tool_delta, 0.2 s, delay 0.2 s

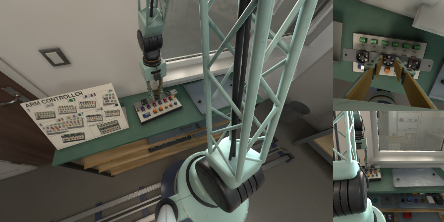R -69 547 515, 0 100 0, 90 0 44, 39. Base. Camera 1495, 0 82 58, 100 0 0

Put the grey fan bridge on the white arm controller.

R499499502500500499490 B500500500
